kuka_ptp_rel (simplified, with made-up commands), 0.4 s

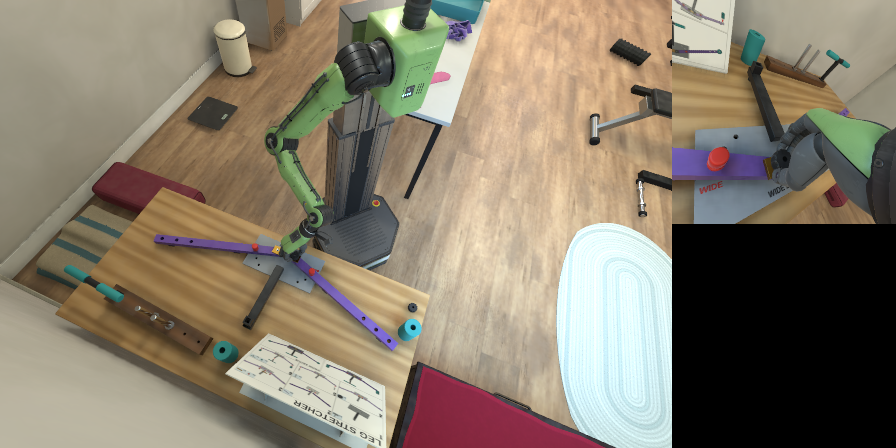R joints -22 39 103 -87 106, 281 -467 64, 1 0 -100, -5 -100 0, 24, tips 14 27 124, 23 66 125, 6 67 125, -10 43 55. Torso joints 814. Base. Camera 731 -581 1139, -41 25 -88, 43 90 5

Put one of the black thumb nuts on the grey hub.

PTP_REL {A1 1.40, A2 -0.44, A3 0.33, A4 -3.93, A5 2.15}
GRIP(9.3)
